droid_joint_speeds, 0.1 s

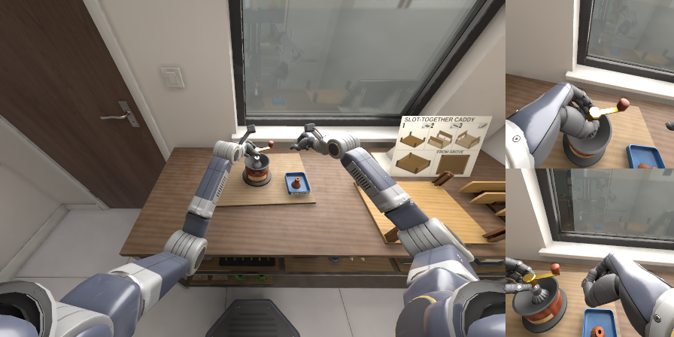R joints 44 61 -68 79 52 -47 49, 674 -172 210, 25 54 -81, 96 -23 15, 0, tips 30 52 85, 17 50 125, 6 44 81, -10 41 75, -24 39 72. L joints -10 42 -10 70 6 -56 60, 687 -16 181, 28 -65 -71, -92 -40 0, 20, tips 16 -28 125, 21 -64 126, 5 -62 125, -12 -57 122, -28 -59 109. Torso joints 604. Base. Head 0 46. Camera 115 -1 666, 69 0 -72, 0 -100 0

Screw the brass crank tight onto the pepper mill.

[0.00, 0.00, 0.00, 0.00, 0.00, 0.00, 0.00, 1.00, 0.000, 0.000, 0.000, 0.000, 0.000, 0.000, -0.002, 0.000, -0.027, -0.001, 0.001, -0.019, 0.000, 0.000, 0.000, 0.00, 0.00, 0.00, 0.00, 0.00, 0.00, 0.00, 0.95, 0.000, 0.000, 0.000, 0.000, 0.000, 0.000, 0.000, 0.000, 0.000, 0.000, 0.000, 0.000, 0.000, 0.000, 0.000, 0.000, 0.000, 0.000, 0.00, 0.00, 0.00]
